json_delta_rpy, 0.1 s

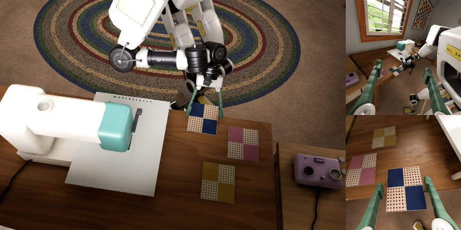R 395 -335 33, 46 -43 -78, -68 -73 0, 121. L 458 92 454, -19 -95 -26, -98 17 9, 124. Camera 749 -804 985, -38 33 -86, 60 80 4

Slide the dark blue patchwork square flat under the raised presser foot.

{"right": {"position": {"x": -4.9, "y": 5.0, "z": -0.1}, "rotation": {"roll": -0.2, "pitch": -0.4, "yaw": -0.4}, "grip": 0.98}}
